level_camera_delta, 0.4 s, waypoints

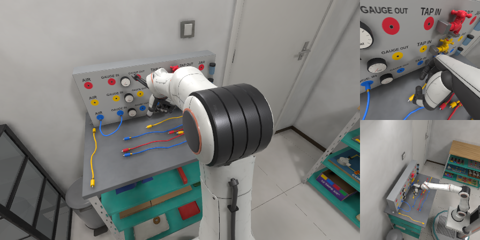R -136 515 700, -41 91 6, 43 14 89, 11, tips 24 44 155, 24 90 157, 8 62 105, -14 58 93, -30 56 85. Base. Head -23 38. Camera 586, 0 62 78, 100 0 0

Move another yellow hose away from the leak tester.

R501510489503449504500t500500500i499500500m500500500r500500500l500500500 B500500500
